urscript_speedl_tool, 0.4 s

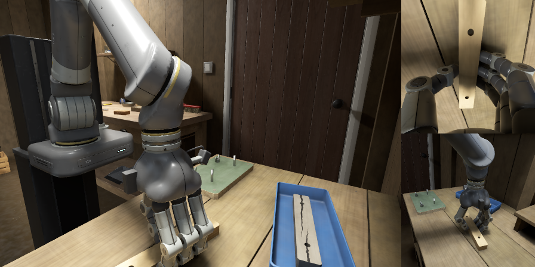R -54 283 324, 3 100 -3, 65 -5 -75, 31, tips 0 -28 175, 30 27 178, 0 27 178, -30 27 178. Camera 310, 0 25 97, 100 -1 0

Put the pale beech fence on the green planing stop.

speedl(in_tool([-0.002, 0.004, -0.101, 0.00, 0.00, 0.00]), a=5)
rq_move(229)
set_thumb([0.000, 0.003, -0.002])
set_index([0.000, -0.007, -0.003])
set_middle([0.000, -0.007, -0.001])
set_ring([0.000, -0.007, -0.003])
